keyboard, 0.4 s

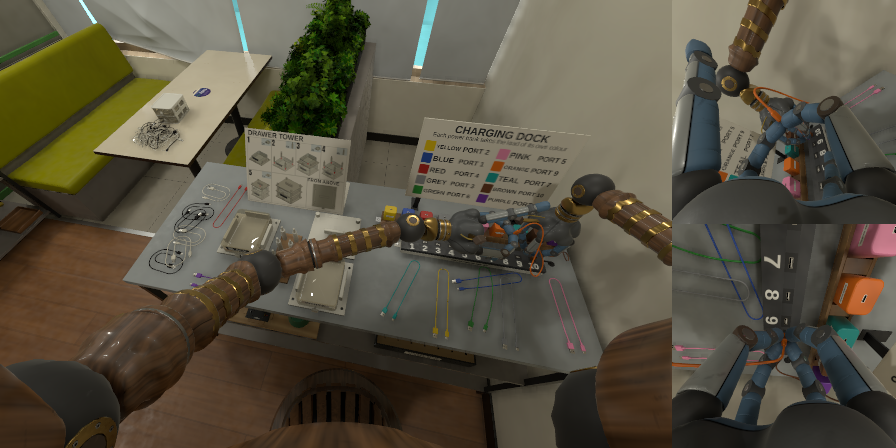R 659 784 461, 2 100 -3, 79 0 61, 10, tips 0 -15 179, 16 0 179, 0 15 180, -15 -1 179. L 483 602 395, 100 0 -9, -9 0 -100, 0, tips 0 9 163, 124 0 174, 0 -10 163, -122 0 175. Base. Head 0 54. Camera 883, 0 81 58, 100 0 0

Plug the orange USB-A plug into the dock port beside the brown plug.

R> a2 f1 x10 L> a2
